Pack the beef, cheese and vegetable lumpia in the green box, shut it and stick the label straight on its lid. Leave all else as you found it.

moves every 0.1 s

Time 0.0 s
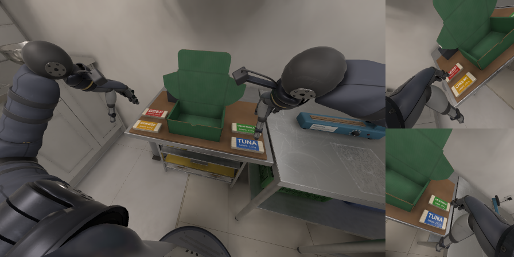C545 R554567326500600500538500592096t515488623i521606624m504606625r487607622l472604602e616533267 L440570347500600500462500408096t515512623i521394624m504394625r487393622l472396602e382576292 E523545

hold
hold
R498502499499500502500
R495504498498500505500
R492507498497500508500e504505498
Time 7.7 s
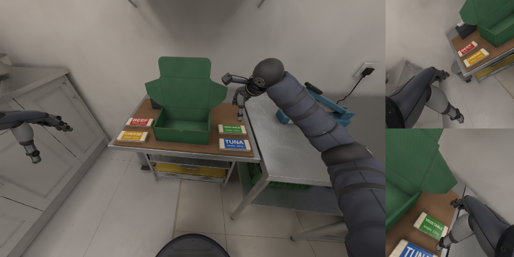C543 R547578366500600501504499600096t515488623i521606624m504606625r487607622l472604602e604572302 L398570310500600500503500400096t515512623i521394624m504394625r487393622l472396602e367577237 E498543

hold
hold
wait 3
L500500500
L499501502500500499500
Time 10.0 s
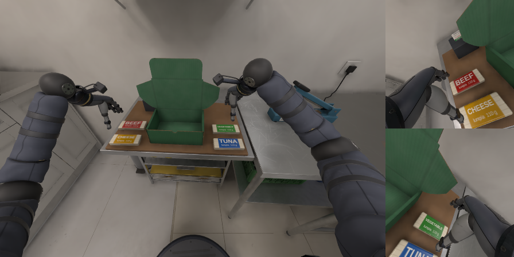C543 R543579367500600501501499600096t515488623i521606624m504606625r487607622l472604602e602572305 L417587365511599498502498400096t515512623i521394624m504394625r487393622l472396602e390586281 E497543

L524494525502503507500e515486524
L518494519502502506500e512488518
L512495513502501505500e509492512
L507497507501501503500e505495507
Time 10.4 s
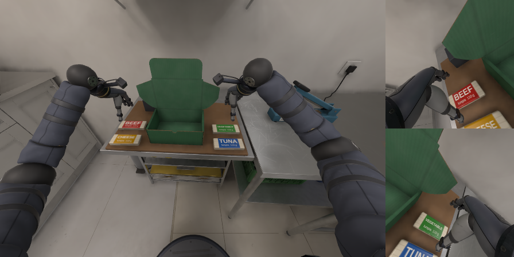C543 R543578367500600501501499600096t515488623i521606624m504606625r487607622l472604602e602572306 L425585374501600500498500400096t515512623i521394624m504394625r487393622l472396602e395581290 E497543

hold
L501500500
hold
hold
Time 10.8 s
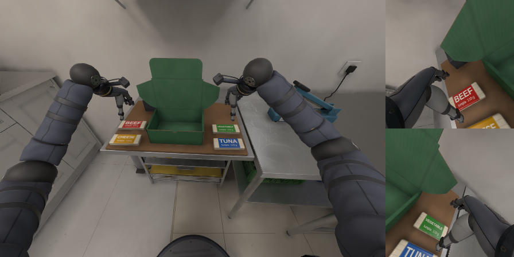C543 R543578367500600501501499600096t515488623i521606624m504606625r487607622l472604602e602572306 L426584375500600500498500400096t515512623i521394624m504394625r487393622l472396602e396580290 E497543

R500513499t500508501i500492501m500492500r500492500l500494503 L500510500t500492501i500508501m500508500r500509500l500506503
R500527498t500512501i500488501m500488500r500488500l500491505 L499521499t500489501i500512501m500512500r500512500l500509505
R500538498500501500500t500512501i500488501m500488500r500488500 L499530499500499500500t500488501i500512501m500512500r500512500
R500542498t500508500i500494500m500488500r500488500l501494503 L500532499t500492500i500506500m500512500r500511500l501506503
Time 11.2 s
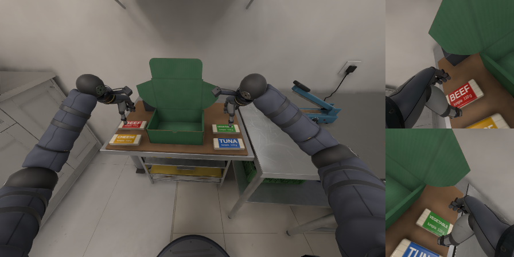C543 R543590366500600500502500600078t515500624i521593626m504594625r488594622l472596607e603577303 L426594374500600500499500400079t515500624i521407626m504406625r488406622l472404607e395584288 E497543

R500539498t500505500i500496500m500495500r500495500l501492503 L500529499t500495500i500504500m500505500r500505500l501508503
R500531499499500500500t500506500i500496500m500495500r500495500l500497501 L500523499t500495500i500504500m500505500r500505500l500503501
R500524499i500496500m500497500r500497500l500496501 L500519499t500495500i500504500m500503500r500503500l500504501
R500520500t500501500i500501500m500499500 L500517499t500499500i500499500m500501500
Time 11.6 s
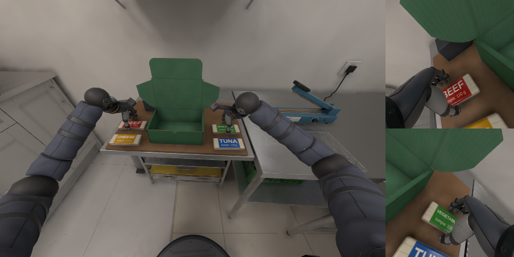C543 R543603366500600500502500600067t515506624i521588626m504587625r488587622l472590609e605583299 L426604374500600500499500400067t515494624i521412626m504413625r488412622l472410609e395589284 E497543

R501512500t500506500i500498500m500498500 L500510500t500494500i500502500m500502500
Rt500501500i500498500m500499500 L500504500t500499500i500502500m500501500
Rt500503500i500498500 L500500500t500497500i500502500
Rt500507500i500496500m500496500r500495500l500495500 Lt500497500i500502500m500503500r500503500l500504500
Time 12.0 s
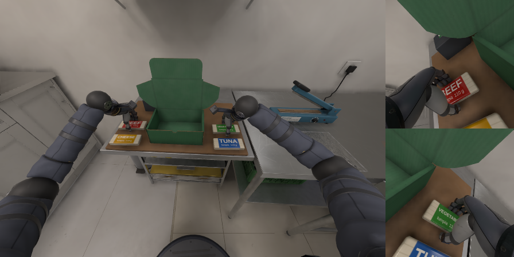C543 R543605366500600500502500600063t515509624i521587626m504587625r488587622l472589609e605585298 L425605374500600500499500400063t515492624i521413626m504414625r488413622l472411609e395590283 E497543

Rt500511500i500495500 Lt500495500i500504500m500505500r500505500l500506500
Rt500511500i500494500m500495500r500495500l500495500 Lm500505500r500505500l500506500
Rt500509499i500494500m500494500r500495500l500496500 Lt500501500i500504500m500505500r500505500l500505500
Rt500509498i500493499m500494499r500498500l500495500 Li500504500m500505500r500505500l500506500
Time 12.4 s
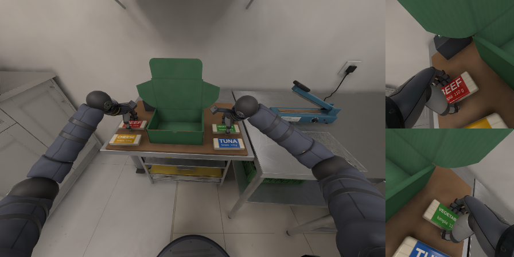C543 R543605366500600500502500600052t516515625i521583626m504583625r487582622l473581609e605585298 L425605374500600500499500400056t515489624i521418626m504419625r488419622l472419609e395590283 E497543

Li500505500m500501500r500505500l500506500
Rt500511499r500498500l500497500 Li500505500m500499500r500505500l500506500
Rt500511499 Li500505500r500505500l500506500
Rm500496500 Li500505500r500499500l500505500
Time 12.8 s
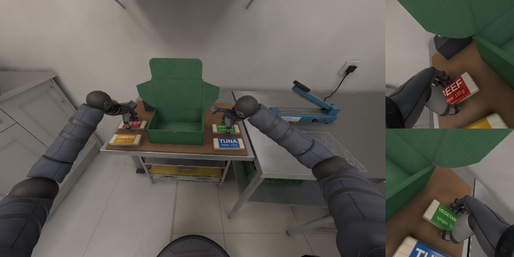C543 R543605366500600500502500600052t516515624i521582625m504582625r487582622l472578609e605585298 L425605374500600500499500400056t515492624i521423626m504419625r488424622l472427609e395590283 E497543

Lt500498500i500501500m500501500r500501500l500498500
Lt500492500i500502500m500502500
Lt500487499i500504499m500503499l500497500
Lt500486499i500506499m500503499r500502500
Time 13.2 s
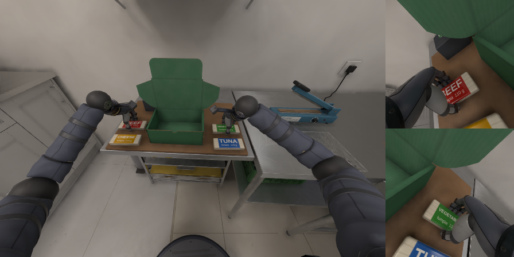C543 R543605366500600500502500600052t516515624i521582625m504582625r487582622l472578609e605585298 L425605374500600500499500400053t515490624i521423626m504421625r487423622l472425609e395590283 E497543

Lt500488499
Lt500487499i500509499m500503500r500503499l500502500
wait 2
R500488500 L500485500
R500475499 L501469499
R499462497e498482510 L506457494
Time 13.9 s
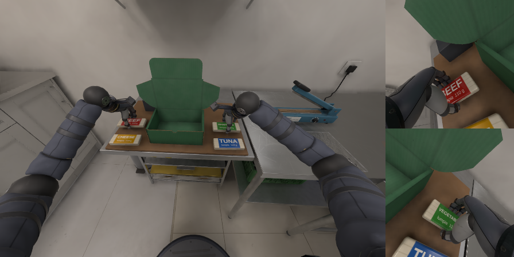C543 R543601366500600500502500600052t516515624i521582625m504582625r487582622l472578609e605583299 L426599374500600500499500400052t516490624i521423626m504423625r487423621l472427609e395588285 E497543

R499456493500501500500e498479511 L512453487500501500500
R498455486500502500500 L521455481500503500500
R498459480500502500500 L529463477500503500500
R498468481500502500500e501481506 L539473480500502500500
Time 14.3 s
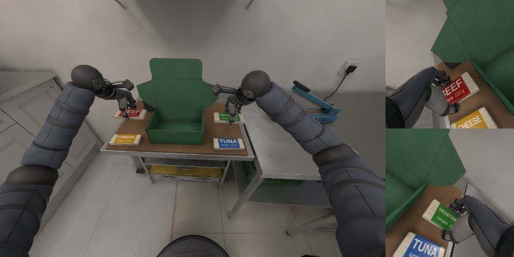C543 R542583360500600500504500600052t516515624i521582625m504582625r487582622l472578609e604575303 L434582367500600500496500400052t516490624i521423626m504423625r487423621l472427609e396582290 E497543

R499478486500502500500e505479503 L546482486500502500500
R500489493e504486501 L551491493
L554497498
Rt499511498i500495500 L554500500
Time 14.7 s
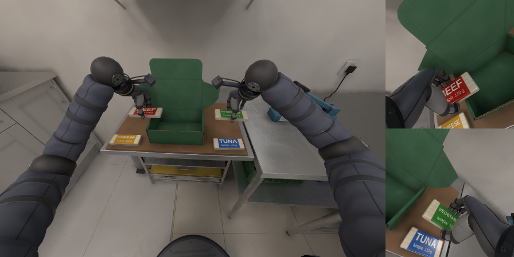C543 R542577357500600500506500600052t516515624i521582625m504582625r487582622l472578609e605569304 L455577363500600500494500400052t516490624i521423626m504423625r487423621l472427609e407580298 E497543

L553500500
L553499500
L550499500
L539500500
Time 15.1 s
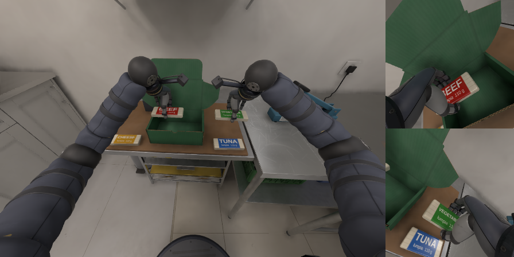C543 R542577357500600500506500600052t515515624i521582625m504582625r487582622l472578609e605569304 L478577363500600500494500400052t516490624i521423626m504423625r487423621l472427609e422578306 E497543

L525499500e516494507
L513499499e506493504
L506499499e500494502
Le499496501
